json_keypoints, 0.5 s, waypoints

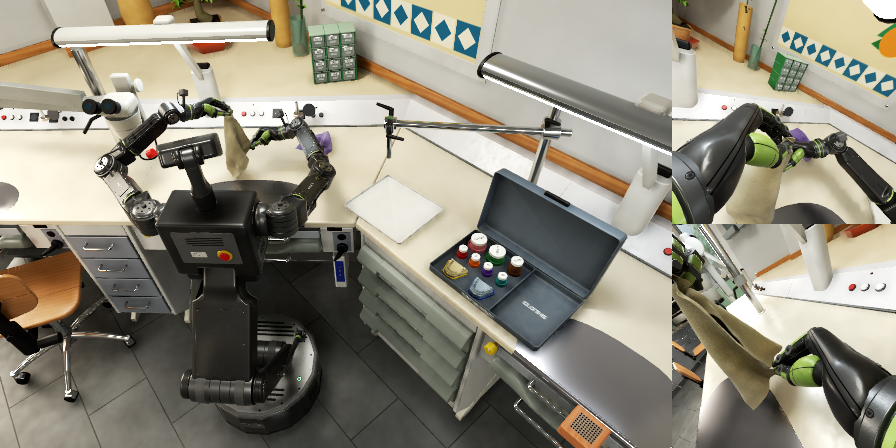R 581 16 134, -55 71 -45, 79 61 0, 0, tips 17 46 124, 26 52 126, 6 44 123, -10 43 56, -22 42 51. L 553 72 309, 6 -86 -50, -100 -1 -9, 0, tips 18 -47 121, 23 -59 125, 5 -52 123, -10 -43 56, -22 -42 51. Base. Camera -938 -536 1235, 69 10 -71, 8 -99 -6
{"right": {"points": [646.8, -68.7, 188.0, 573.2, 10.0, 134.4, 589.0, 22.3, 134.4], "thumb": [17.5, 45.8, 124.3], "index": [25.6, 51.6, 126.1], "middle": [5.6, 44.1, 122.8], "ring": [-10.0, 42.9, 55.9], "little": [-21.8, 41.6, 50.5]}, "left": {"points": [546.1, 176.1, 368.6, 543.0, 72.4, 307.6, 562.9, 72.6, 309.4], "thumb": [17.6, -46.6, 121.0], "index": [22.6, -59.3, 125.4], "middle": [4.8, -51.8, 123.1], "ring": [-10.2, -43.1, 55.9], "little": [-21.9, -41.9, 50.8]}, "base": [0.0, 0.0, 0.000]}

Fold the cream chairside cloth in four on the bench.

{"right": {"points": [621.3, -98.3, 219.2, 571.0, -16.9, 146.2, 588.8, -7.7, 146.9], "thumb": [19.4, 79.7, 104.8], "index": [18.4, 32.1, 117.1], "middle": [3.7, 32.0, 114.6], "ring": [-10.1, 42.6, 55.9], "little": [-21.3, 41.3, 50.7]}, "left": {"points": [548.1, 190.1, 361.4, 548.1, 89.2, 295.7, 568.0, 89.5, 298.4], "thumb": [19.8, -70.9, 107.1], "index": [20.1, -40.6, 117.7], "middle": [5.0, -41.2, 116.9], "ring": [-10.7, -42.6, 55.7], "little": [-21.3, -41.4, 51.2]}, "base": [-0.2, 0.0, 0.000]}
